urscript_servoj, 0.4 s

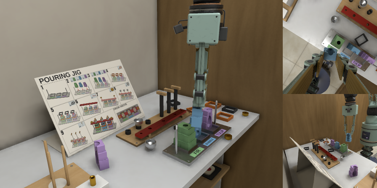R joints -9 28 121 3 31 -18, 648 109 218, 0 3 -100, 42 -91 -2, 38. Torso joints 157. Camera 323 697 456, 66 -68 -32, -72 -69 -3
servoj([-0.1606, 0.4897, 2.1124, 0.0493, 0.5354, -0.3133])
rq_move(200)
set_torso([0.157])

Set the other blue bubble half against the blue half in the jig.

servoj([-0.0405, 0.5386, 2.1086, -0.0046, 0.4946, -0.0162])
rq_move(213)
